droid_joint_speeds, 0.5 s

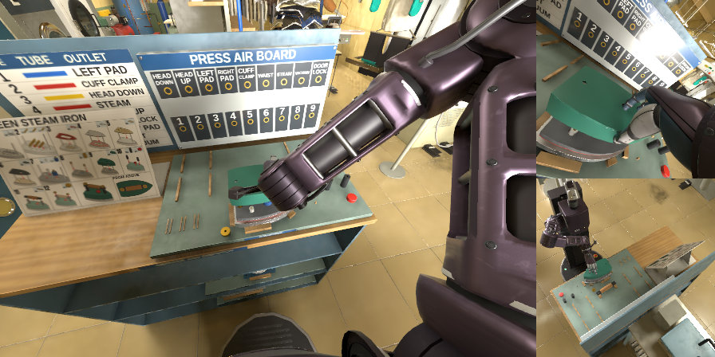R joints 131 21 -129 139 -126 71 -47, 428 -44 166, 18 4 -98, 98 -11 18, 69, tips 7 17 107, 18 70 106, 3 127 88, -11 91 102, -31 101 74. Torso joints 729. Base. Head -6 47. Camera 131 -11 520, 68 -7 -73, -10 -99 0

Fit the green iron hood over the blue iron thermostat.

[0.01, -0.15, 0.01, -0.12, 0.22, 0.02, -0.13, 0.34, 0.000, 0.000, 0.000, 0.000, 0.000, 0.000, 0.000, 0.000, 0.000, 0.000, 0.000, 0.000, 0.000, 0.000, 0.000, 0.000, 0.000, 0.000, 0.000, 0.00, 0.00]
